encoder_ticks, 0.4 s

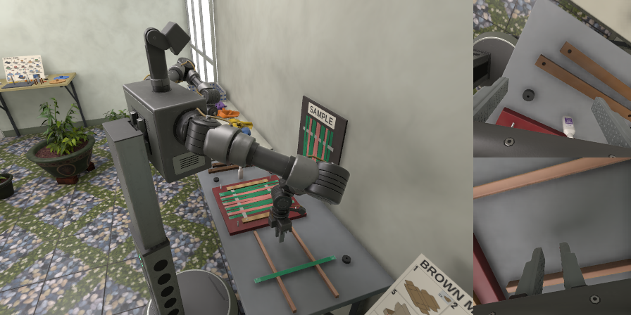R joints 72 58 -119 122 -54 -32 -17, 315 -366 55, 2 -1 -100, -29 -96 0, 21. L joints 99 43 -125 129 -63 -13 81, 386 296 177, 0 0 -100, 100 0 0, 110. Torso joints 931. Base. Camera -263 -936 908, 48 72 -51, 82 -57 -3
2862,2711,691,3442,1434,1681,1858,21,3169,2539,622,3515,1335,1900,2966,110,931,0,0,2048

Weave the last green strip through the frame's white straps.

2810,2919,676,3422,1561,1713,1595,21,3169,2540,622,3514,1336,1901,2965,110,931,0,0,2048
